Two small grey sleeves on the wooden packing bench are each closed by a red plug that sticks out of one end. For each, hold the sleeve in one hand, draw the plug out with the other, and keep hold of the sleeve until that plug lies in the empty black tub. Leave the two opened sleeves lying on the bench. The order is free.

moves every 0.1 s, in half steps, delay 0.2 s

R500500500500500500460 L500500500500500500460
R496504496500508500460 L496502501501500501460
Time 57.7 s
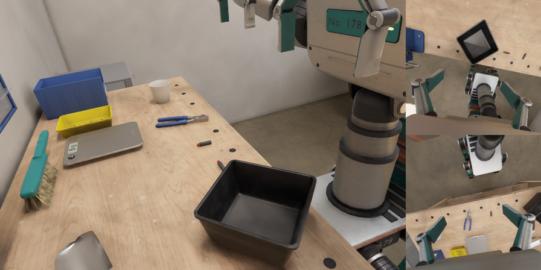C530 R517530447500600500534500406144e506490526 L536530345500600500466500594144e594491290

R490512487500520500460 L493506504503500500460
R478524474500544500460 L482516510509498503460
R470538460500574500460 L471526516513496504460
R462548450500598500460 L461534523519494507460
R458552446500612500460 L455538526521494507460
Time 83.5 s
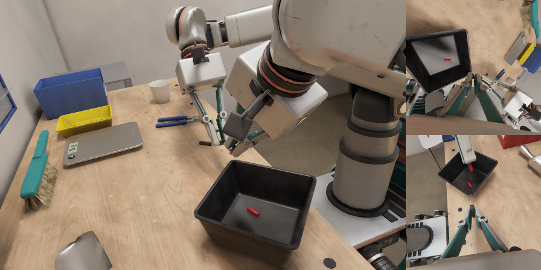C530 R499578380518584449406500466010e489544495 L507562345472583549439445557006e596535275

R497546517558500523500 L497620472
R497544514554500522500 L491622497
R497540511547500518500 L490606507e499536501
R499534507534500514500 L493578507
R499528504 L496554507
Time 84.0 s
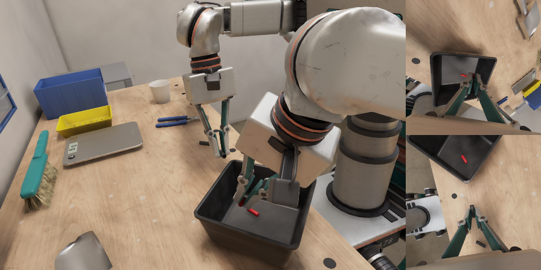C530 R499587383506599485406500466010e491528477 L508580333470589535419457541006e602538274

R500518503 L499532504
hold
R500504500
hold
hold
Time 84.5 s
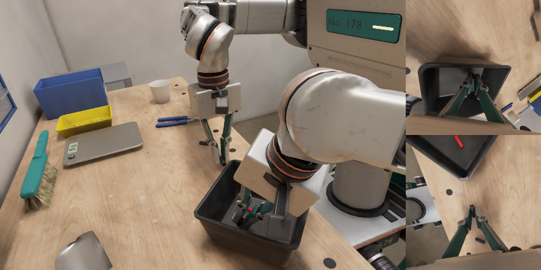C530 R499592384500600500406500466010e493525468 L507591334470589534419457540006e602542274

L500500500500500500510
hold
hold
hold
L500490500
L499474499
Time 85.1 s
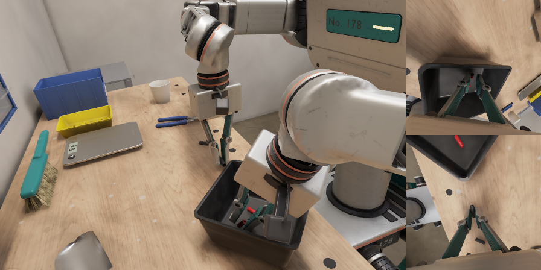C530 R499593384500600500406500466010e493525468 L507591334470589534419457540016e602542274

L499440496
L497400492
L498366484500500500540
L495348476499500499540
L497358472499500499540
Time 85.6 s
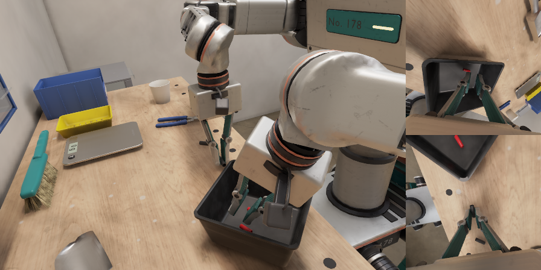C530 R499593384500600500406500466010e493525468 L507584334470589534419457540016e601539274

L497390475499500499540
L498430479500500500540
L500462489500500500540
L500484494500500500528
hold
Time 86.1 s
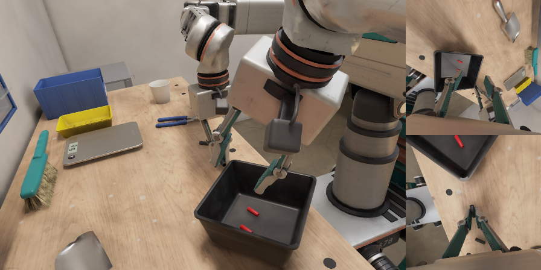C530 R499593384500600500406500466010e493525468 L506560329470589534419457541072e599528275

hold
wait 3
R500504500
R500510500
R500516500
R500520500
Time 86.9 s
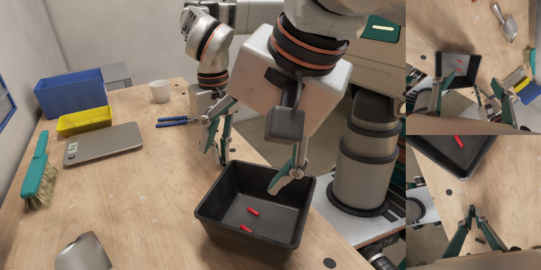C530 R499593384500600500406500466010e493525468 L506557328470589534419457541100e599527275

R500518500
R500514500500500500517
hold
hold
R500502500
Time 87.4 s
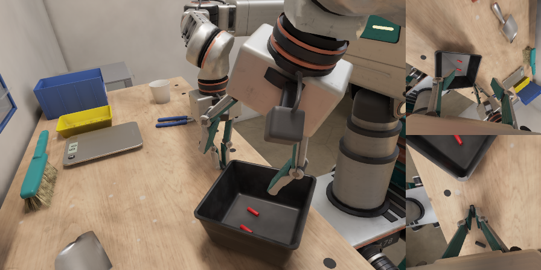C530 R499596384500600500406500466018e493527468 L506558328470589534419457541100e599527275

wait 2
R501486501
R501464504
R503424511
R505392524500500500540e503438523
R508370541500500500540
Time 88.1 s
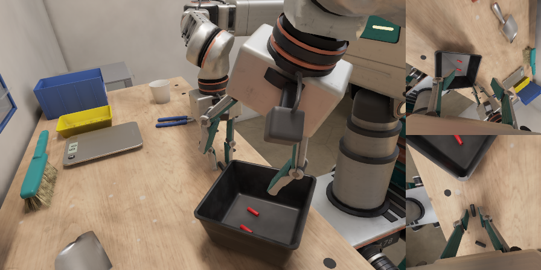C530 R499595384500600500406500466028e493526468 L506558328470589534419457541100e599527275

R514368558500500500540 L500500500
R515380570501500499540
R517398572501500499531
R515424562
R511450546
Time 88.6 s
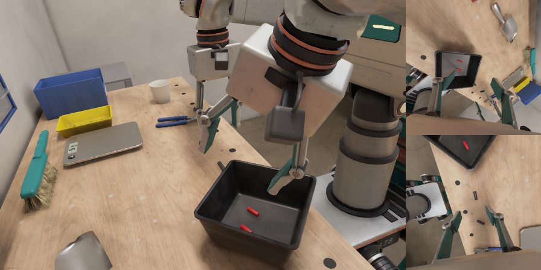C530 R501572392499600499406499466072e494513476 L506557328470589534419457541100e599527275

R506474528
hold
hold
R501498501
hold
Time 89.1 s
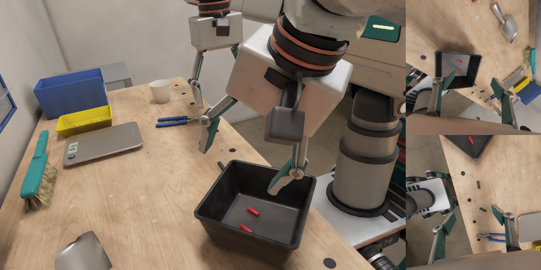C530 R503562401500600500406500466099e494506485 L506558328470589534419457541100e599527275

hold
R500500500
hold
hold
hold
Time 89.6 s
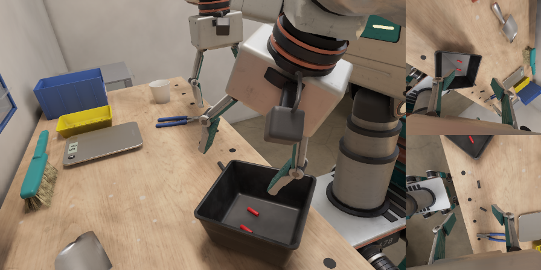C530 R503561401500600500406500466099e494506484 L506557328470589534419457541100e599527275

hold
hold
hold
hold
hold
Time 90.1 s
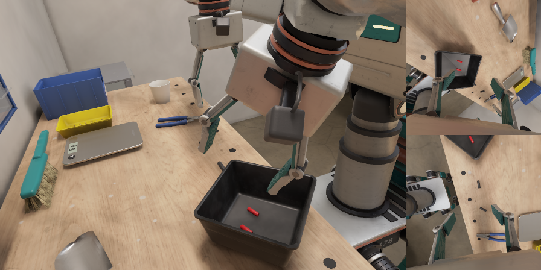C530 R503561401500600500406500466099e494506484 L506557328470589534419457541100e599527275

done
